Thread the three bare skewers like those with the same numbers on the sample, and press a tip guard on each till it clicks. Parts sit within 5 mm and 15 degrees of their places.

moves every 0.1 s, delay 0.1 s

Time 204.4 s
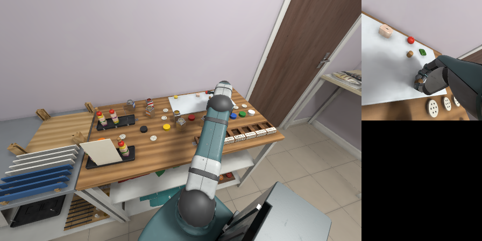C544 R567660463500600501533499595010t515534624i524558625m507561625e533584353 E458544

hold
hold
R500500499
Rt501506499
hold
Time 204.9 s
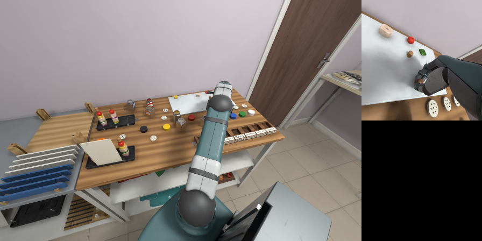C544 R567660462500600501533499595010t515534624i524558625m507561625e533584353 E458544

hold
R500493500t500507498
R498486499m500496499
R490482497500499500500
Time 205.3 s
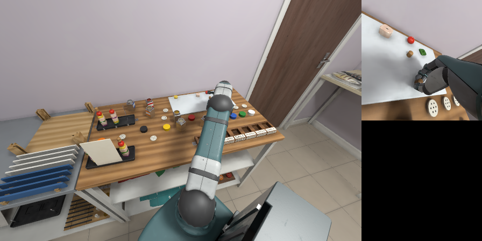C544 R567659462500600501533499595010t515534624i524558625m507561625e533583353 E458544

R478481495500497500500i499496499
R464483491500495500500
R453486488500493500500t501507498m499496498
R447488486499493500500t501508498
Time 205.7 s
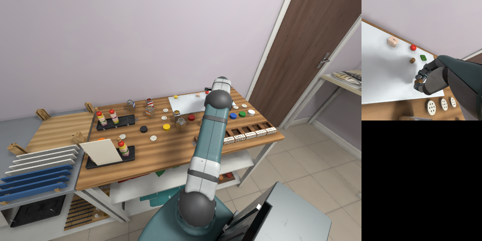C544 R558652460500600501529499596010t515534624i524557625m507561625e529575349 E458544

R445489486499492500500
R445490486500492500500
R445491486500492500500
R445490487499492500500
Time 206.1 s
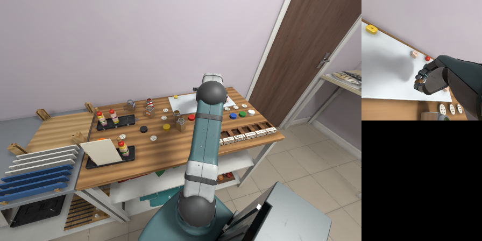C544 R536647454500600501517499598009t515535624i524557625m506561625e519564343 E458544

R445490487499492500500
R445490487500491500500
R445490486500491500500
R445491486499491501500
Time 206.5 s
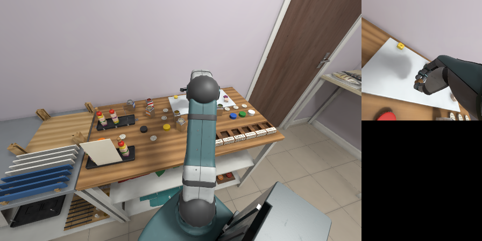C544 R513643448500600501505499600009t515535624i524557625m506561625e511557337 E458544

R445491486499491501500
R444490487500491500500
R444490486500490500500t499508498
R444490486500490500500
